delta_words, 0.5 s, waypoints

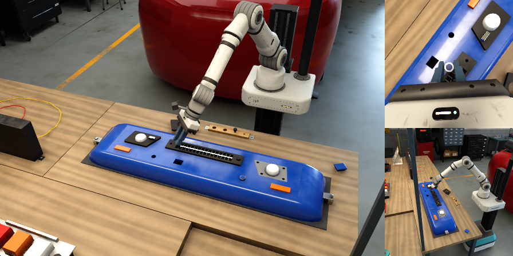R -82 918 1086, -48 86 -18, -35 0 94, 22. Base. Camera 1060, -1 62 79, 100 2 0

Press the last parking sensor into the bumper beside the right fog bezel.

R left 70 down 15 near 12 cw 2 close 12 B500500500
